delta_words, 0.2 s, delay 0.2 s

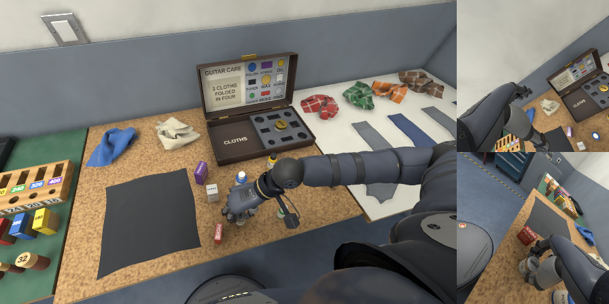R 35 588 216, 0 100 0, -99 0 -14, 27, tips 16 25 124, 24 66 125, 6 66 125, -10 40 61, -21 40 55. L -47 67 382, 0 100 0, 31 0 -95, 96, tips 15 12 123, 21 -106 124, 4 -106 125, -13 -107 122, -28 -104 102. Base. Head -18 52. Camera 625, 0 79 62, 100 0 0

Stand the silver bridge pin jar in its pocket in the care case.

R up 24 close 15t501520494i499491497m500489496r500501496l500501497 L right 0 E501500
